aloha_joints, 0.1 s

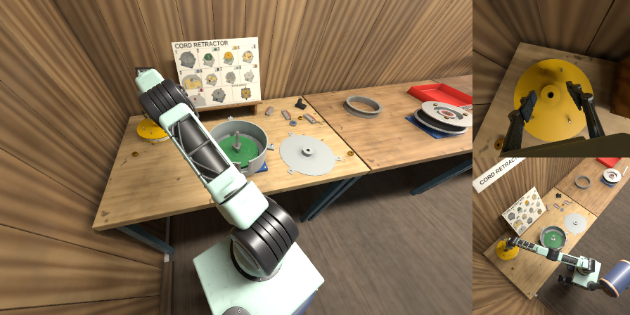R joints -12 61 -19 47 26 46 -19, 838 86 951, 49 10 -87, 21 -98 1, 74. Torso joints 330. Base. Camera -15 95 1462, 54 -34 -77, -52 -85 0
[-0.212, 1.056, -0.326, 0.815, 0.453, 0.800, -0.331, 0.53, 0.330, 0.000, 0.000, 0.000]

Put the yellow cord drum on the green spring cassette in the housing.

[-0.217, 1.056, -0.325, 0.827, 0.453, 0.788, -0.332, 0.53, 0.330, 0.000, 0.000, 0.000]
